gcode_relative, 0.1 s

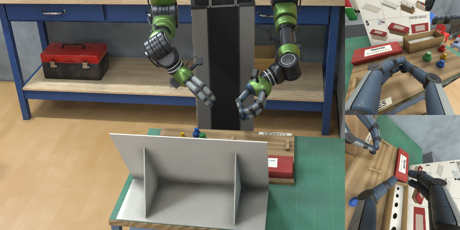R 476 -80 186, 49 67 -56, 74 2 67, 23, tips 0 -20 145, 12 20 147, -12 19 147. L 428 40 109, 79 -48 -38, -54 -83 -9, 0, tips 0 9 144, 12 -1 143, -12 -11 148. Base. Camera 2076 -109 1074, -86 -5 -50, -2 100 -7

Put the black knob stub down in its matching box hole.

T1 G91 G1 X0.3 Y-0.9 Z0.0 A4.9 B8.0 C-6.5 S23.0
T2 G91 G1 X-0.4 Y-1.5 Z2.6 A-2.5 B-0.7 C0.2 S0.0
